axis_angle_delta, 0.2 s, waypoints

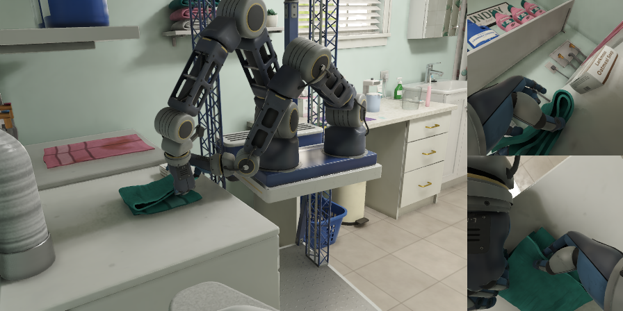R 281 -483 40, -79 -7 -61, 59 19 -79, 0, tips 13 29 105, 14 45 106, 6 37 58, -8 34 52. L 196 -470 39, -35 -66 -67, 31 59 -74, 40, tips 12 -4 104, 12 -76 105, 5 -37 62, -8 -34 55. Camera 1203 -679 427, -89 34 -31, 38 93 -5

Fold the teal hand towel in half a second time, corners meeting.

right position: 0.8 0.3 0.1; thumb: 0.0 1.1 -0.4; index: 0.1 -1.1 -0.4; middle: 0.0 0.0 -0.3; ring: 0.0 0.0 -0.2
left position: 0.0 0.0 -0.1; rotation: -0.90 -0.30 -0.31 0.2; gripper: 4.4; thumb: 0.0 0.5 -0.1; index: 0.0 0.0 0.0; middle: -0.1 0.0 0.0; ring: -0.1 0.0 0.0
